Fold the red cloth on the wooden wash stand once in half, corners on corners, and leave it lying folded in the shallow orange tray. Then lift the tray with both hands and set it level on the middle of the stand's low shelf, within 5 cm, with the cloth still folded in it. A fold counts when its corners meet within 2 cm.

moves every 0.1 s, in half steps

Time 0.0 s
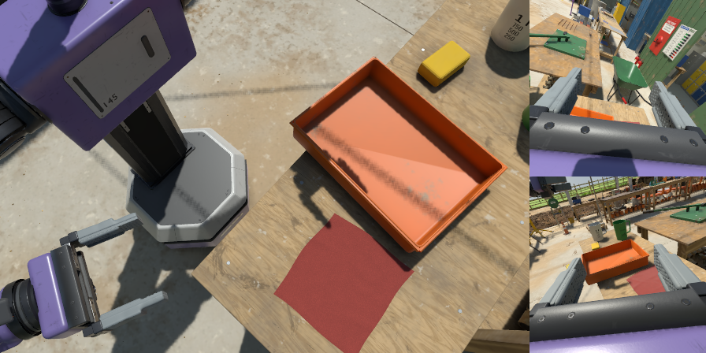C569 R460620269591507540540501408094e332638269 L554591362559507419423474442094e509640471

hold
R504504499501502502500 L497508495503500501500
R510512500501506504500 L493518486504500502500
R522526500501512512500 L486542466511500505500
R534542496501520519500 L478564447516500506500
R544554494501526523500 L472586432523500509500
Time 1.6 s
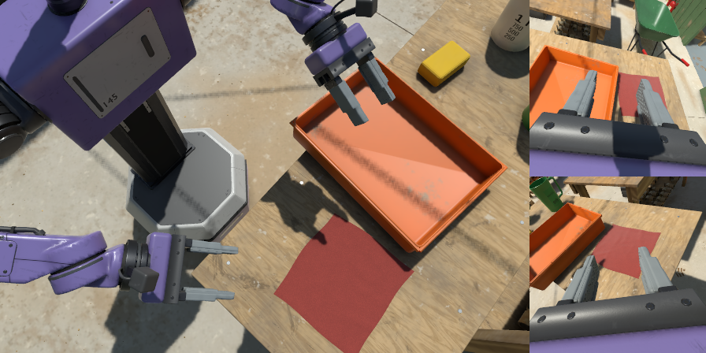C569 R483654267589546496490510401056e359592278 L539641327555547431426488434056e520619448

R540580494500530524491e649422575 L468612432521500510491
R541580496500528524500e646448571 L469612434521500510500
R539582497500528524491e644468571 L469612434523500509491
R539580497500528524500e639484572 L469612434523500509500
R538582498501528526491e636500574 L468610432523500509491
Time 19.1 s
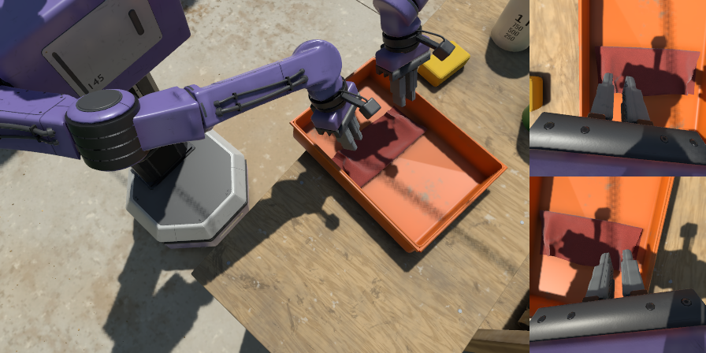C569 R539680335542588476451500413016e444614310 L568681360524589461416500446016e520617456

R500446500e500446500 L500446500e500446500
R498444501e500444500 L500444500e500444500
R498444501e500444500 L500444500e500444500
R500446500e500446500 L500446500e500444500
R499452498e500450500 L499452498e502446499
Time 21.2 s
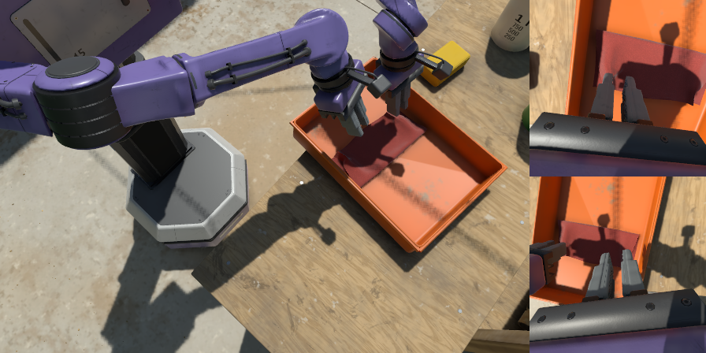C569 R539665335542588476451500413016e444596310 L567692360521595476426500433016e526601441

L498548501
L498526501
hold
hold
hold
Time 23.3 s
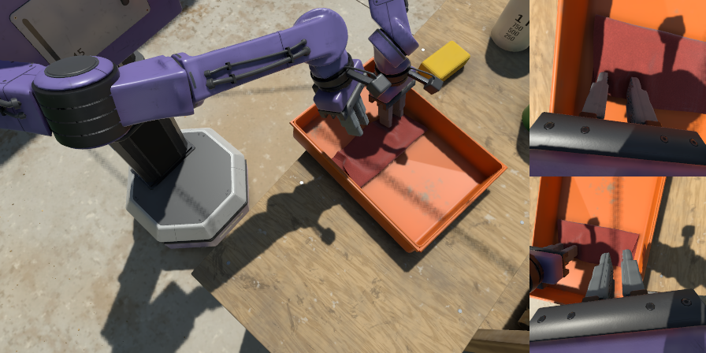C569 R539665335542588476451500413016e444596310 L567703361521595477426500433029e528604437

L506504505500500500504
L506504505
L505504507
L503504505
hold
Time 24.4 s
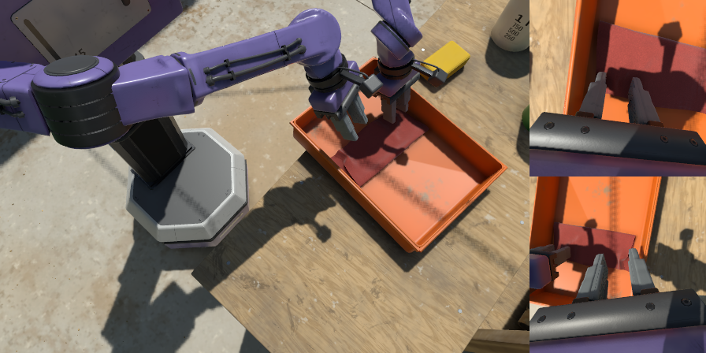C569 R537667335544585471447499415031e444595310 L569698362523594474426500433033e526603442

R466526499484520480507e501506497 L513400491475502478506
R466528499482520478500e504518499 L527416486470502474500
R467528498484520480500e506526501 L539438486469502473500
R478520500487514485500e502542489 L534466489478502479500
Re499558477
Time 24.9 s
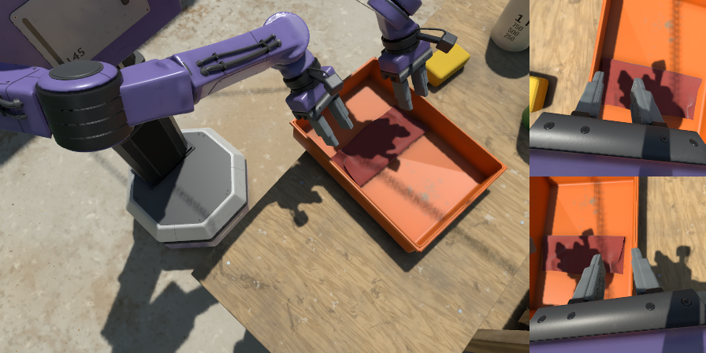C569 R531672335551574456436498423038e444599309 L573682360537583458425500434039e521603453

R497504499e497576468 L505496497
Re490584468
Re490590475 Le502500499
Re485592481
R499502498499500498507e486588490 L501502502498500501507
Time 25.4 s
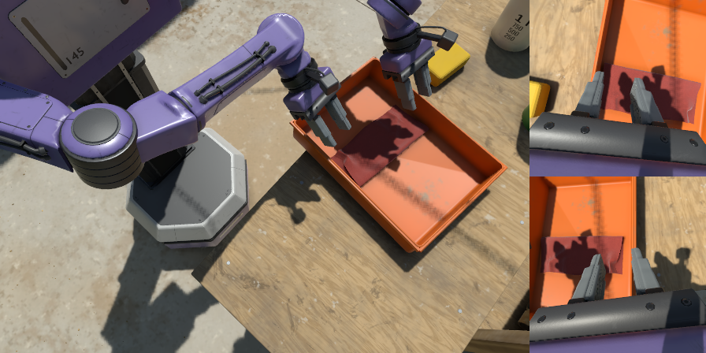C569 R530673335551573454435498424038e442616304 L574681359539581456425500434039e521603453

R492508498495506493500e489566498 L519496496490500492500
R479518498488512486510e495542506 L542494490479502483509
R469526497485518481500 L561492487470502474500
R467526498481520479503 L566492486465502471503
R471522500485518481500 L558492489470502474500
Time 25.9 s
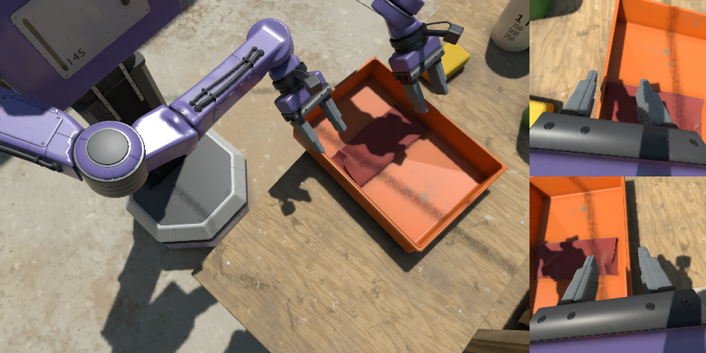C569 R526677335553564445428499430055e441625304 L583680357548569445424500434055e521606454

R478518500487514485500 L542494490476502480500
R484510499 L524494493486502487500
hold
hold
L500500500
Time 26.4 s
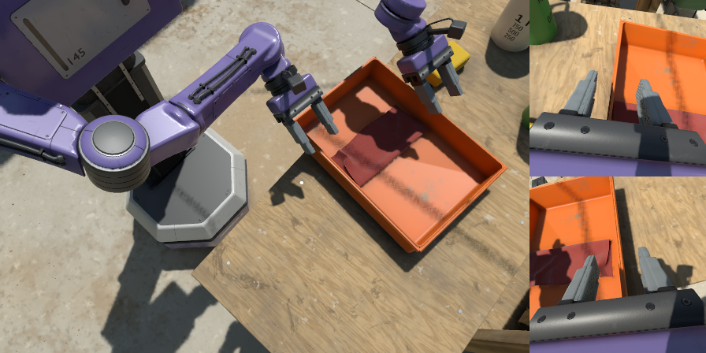C569 R523679334554557438424500435055e442625306 L589679356553558438424500435055e521609454

hold
hold
R503512498500502500497 L503510498500500500497
R506524491500502500491 L506522491
R511540485 L511538485500500500492
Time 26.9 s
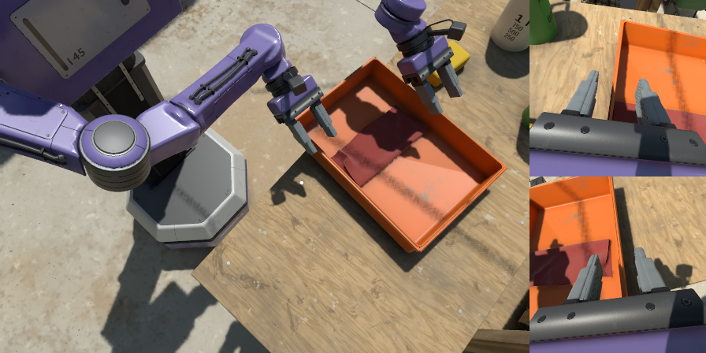C569 R523680334553557438424500435046e442626307 L589680356553558438424500435052e522609453

R515550483500500500493 L514550481500500500487
R515552483 L513552484
R511546488500498500496 L511548488500500500496
R506534491 L506534491
R502524496 L502524496
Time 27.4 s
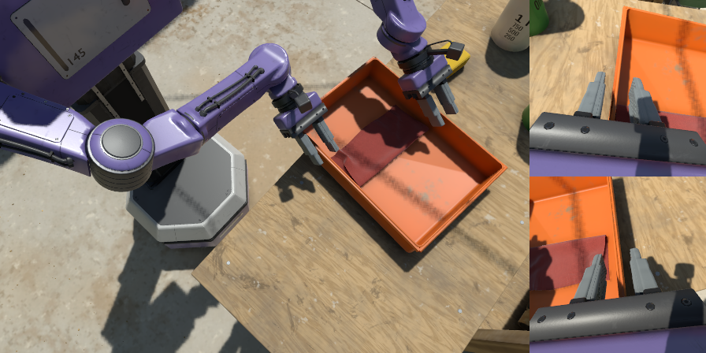C569 R526690331553557438424500435035e440632309 L592690353553558438424500435035e524615447

R501514497500500500500
hold
hold
R500500500500500500487 L500500500500500500487
hold
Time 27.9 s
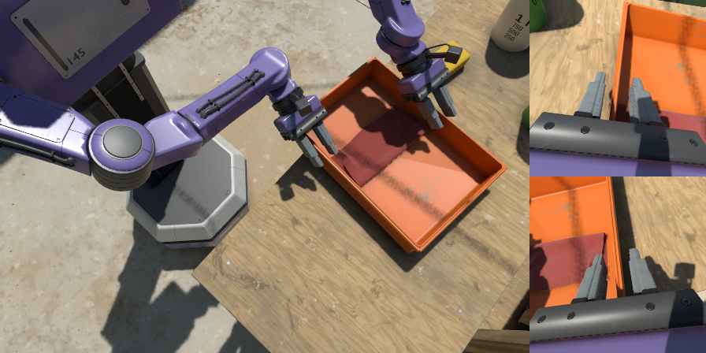C569 R526692331553558438424500435022e440633309 L592692352553558438424500435027e524616446

hold
hold
R500500500500500500478 L499500498500500500478
hold
R499500498
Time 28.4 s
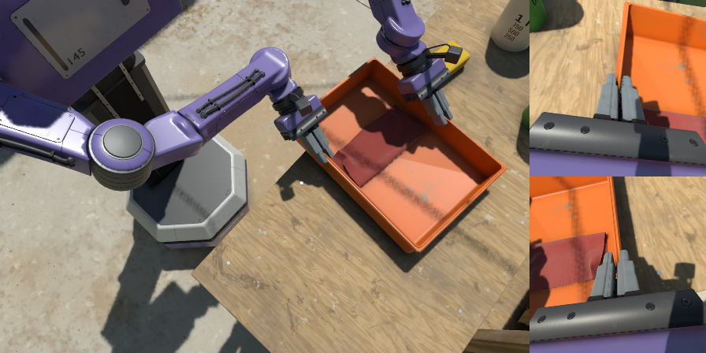C569 R526692331553558438424500435008e440633309 L592692352553558438424500435008e524616446

hold
hold
L500500500
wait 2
R497496499 L498496501
R496490501 L495490503
R488482501 L488482504500498500500
R479474498499498498500 L478474500
R461474486499496498500 L460470491497496499500
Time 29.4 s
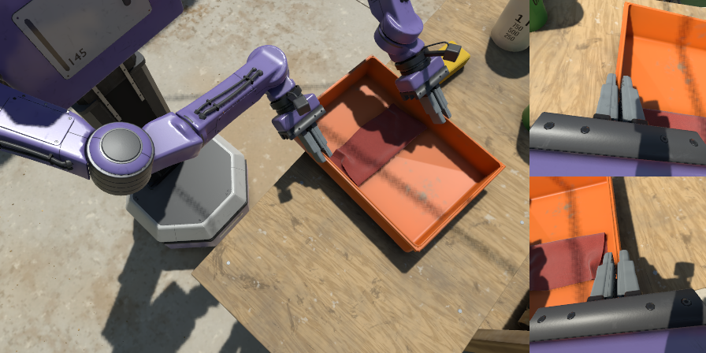C569 R525690331553558438424500435008e440632307 L591690353553558438424500435008e524615448

R447474469498494497500 L441472482498494497500
R430482448498490497500 L421478470498490497500
R419486432499488498500 L407484457499488498500
R409492422497488499500 L395488451497488499500
R407494418497488499500 L392490448497488499500
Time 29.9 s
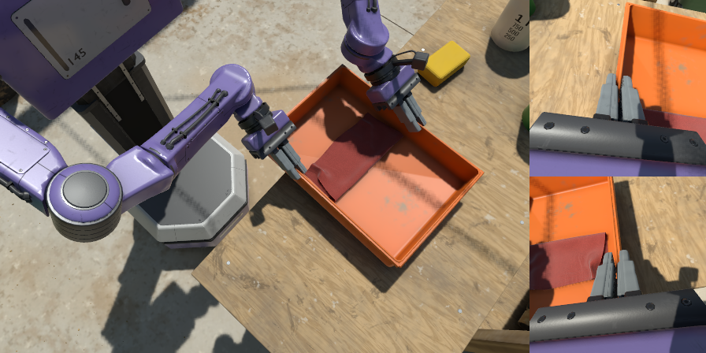C569 R511687320558557442429500429008e433626288 L575687346558557442429501429008e523615449

R406494419496488498500 L390492450496488498500
R406494424498488497500e412482408 L391492454496488498500
R402498436498490497500 L391494461496490498500
R400500450497492495500 L389494470495492496500
R397504467495494493500 L387496481494496495500
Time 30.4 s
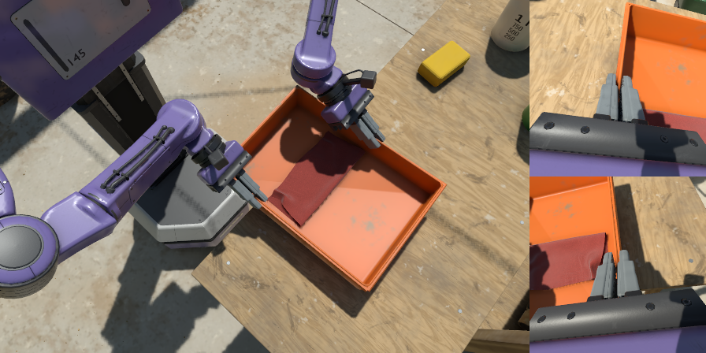C569 R489687304564555447436500423008e415622269 L550686336565555447437500423008e526618441

R394508481493496493500 L385498492493496493500
R391510490493496493500 L385500499493498493500
R392510494493498493500 L385502502494498492500
R390510496494498492500 L385500502494498492500e503534452
R390512496494498492500 L386502503494498492500
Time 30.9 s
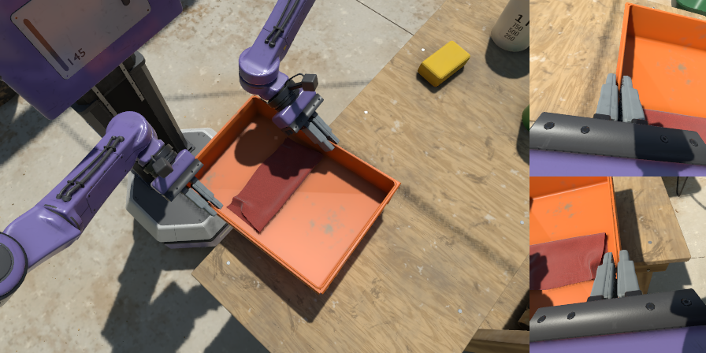C569 R466689302569549446438500421008e406619264 L527686336569549447439501421008e527623432

R391512497493498490500 L385502506493498493500
R393512503494498492500 L388504510493498493500
R398514514495498493500 L393506521494500495500
R402514527497500495500 L400508530495500496500
R409516544496500498500e528556527 L405512546e483542461
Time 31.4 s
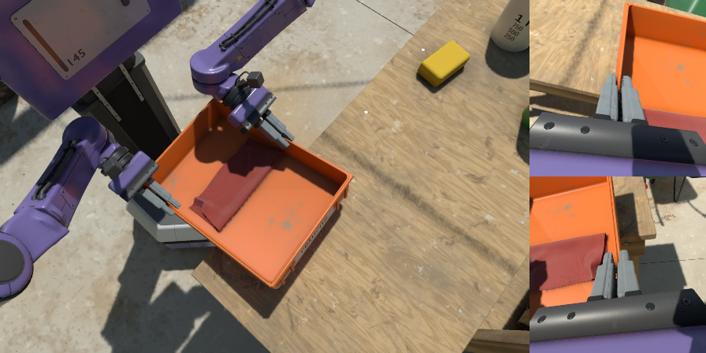C569 R445692304572543446440500420008e406621264 L504687339572543445440500420008e526632418

R413518557e490592521 L412516559499500498500
R417522570500500500500e418630511 L416518568
R417522574e354648511 L418518571
R417522574e320642524 L417518570e465570519
R416518572e323618542 L415518571e448590558
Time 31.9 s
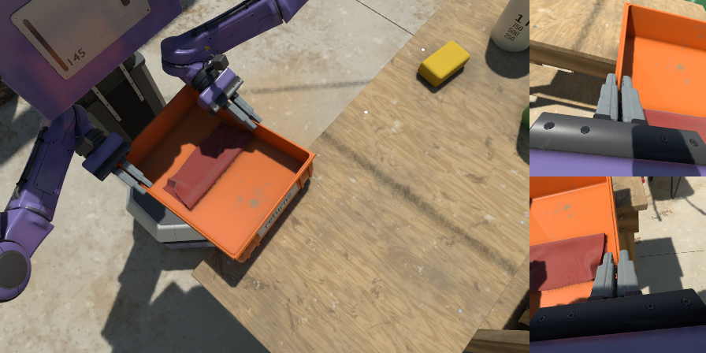C569 R427696318572543445439500421008e389645267 L487691353572543446440501420008e522642415

R419516573e340592557 L417518574e431600594
R423514575e357570564 L422518573e421592608
R428514569e377552565 L428516569e418574607
R436514559e397534562 L436514559e423554597
R450510544e428520547 L450510544e439534574
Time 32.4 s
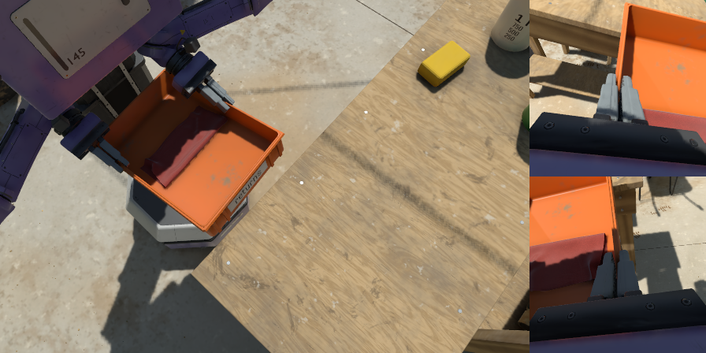C569 R412700332572543445439500421008e359660280 L471695367572543446440500420008e506660435

R466508531 L466504531e458518551
R481502518 L483502517e478508528
L493500507
hold
hold
